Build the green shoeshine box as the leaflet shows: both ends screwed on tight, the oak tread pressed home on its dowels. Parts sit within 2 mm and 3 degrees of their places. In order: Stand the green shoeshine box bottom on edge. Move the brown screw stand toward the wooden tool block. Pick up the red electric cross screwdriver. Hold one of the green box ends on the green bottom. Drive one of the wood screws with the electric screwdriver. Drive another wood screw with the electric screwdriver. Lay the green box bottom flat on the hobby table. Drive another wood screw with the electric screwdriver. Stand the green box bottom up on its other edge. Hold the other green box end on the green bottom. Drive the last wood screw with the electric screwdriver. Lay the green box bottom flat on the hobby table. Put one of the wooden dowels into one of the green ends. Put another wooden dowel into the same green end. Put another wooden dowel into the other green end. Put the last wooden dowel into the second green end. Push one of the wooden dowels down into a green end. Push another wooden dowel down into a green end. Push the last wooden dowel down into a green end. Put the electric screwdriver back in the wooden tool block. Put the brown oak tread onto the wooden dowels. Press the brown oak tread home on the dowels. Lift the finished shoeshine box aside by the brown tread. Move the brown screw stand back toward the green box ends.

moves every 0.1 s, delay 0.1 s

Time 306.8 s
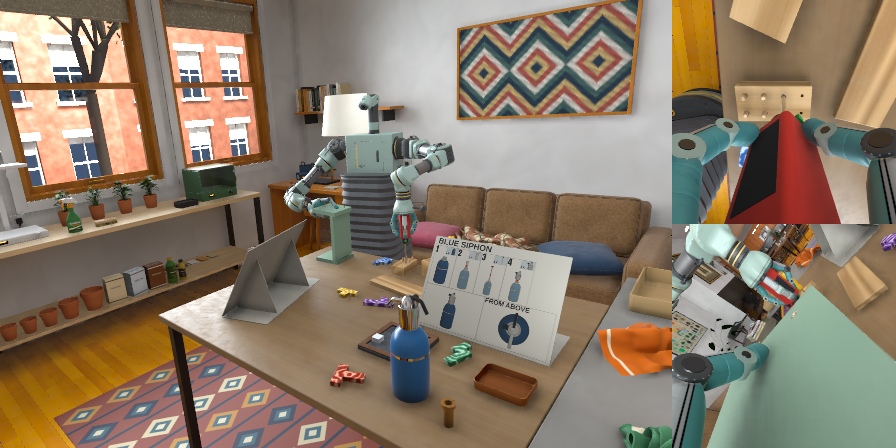C515 R492619745579511440482598495008t500478646i501505644m492504642e433619846 L564634690502600498487498401039t500524645i521481645m472493645e613561732

Rt499538476 L500504498
Rt499539476 L500502498
Rt499539476i463474441 L499500498
Rt499539476 L499498498
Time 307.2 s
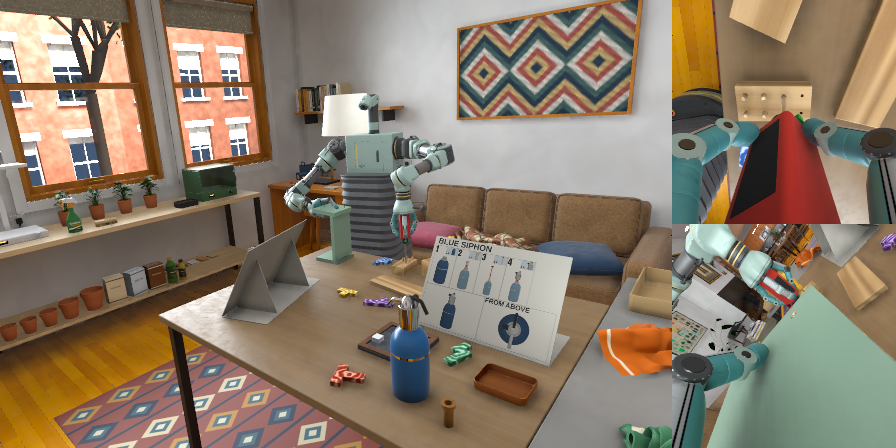C515 R492619745579511440482598495008t500478646i501505644m492504642e433619846 L564634690502600498487498401039t500524645i521481645m472494645e613561732

Rt499539476 L499495498
Rt499539476 L499492498
Rt499539476 L499488498
Rt499539476 L499487498
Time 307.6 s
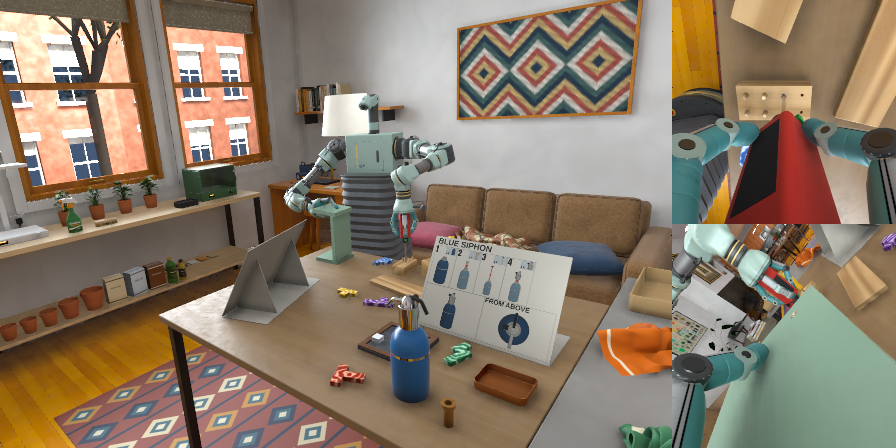C515 R492619744579512440482598495008t500478646i501505644m492504642e433619846 L564632690502600498487498401039t500524645i521481645m472494645e613560732

Rt499539476 L499485498
Rt499539476 L498485498
Rt499539476 L498485498
Rt499539476 L498487498
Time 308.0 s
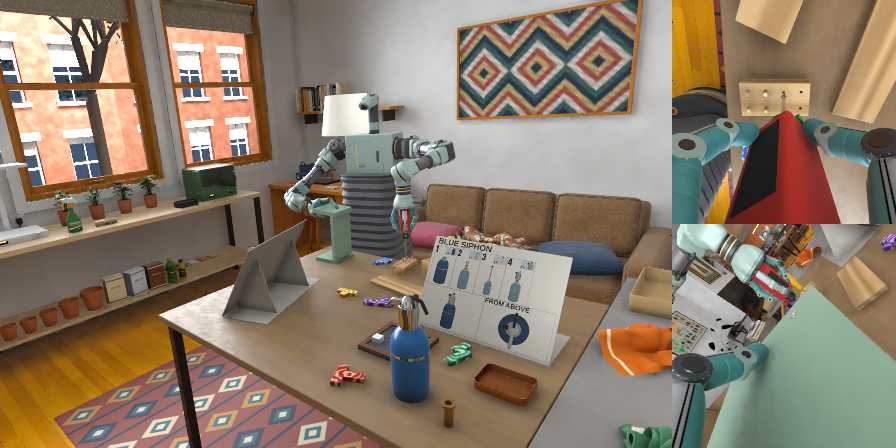C515 R492619745579512440482598495008t500478646i501505644m492504642e433619846 L564627690502600498487498401039t500524645i521481645m472494645e614557732

Rt499539476 L499490498
Rt499539476 L499494498
Rt499539476
Rt499539476
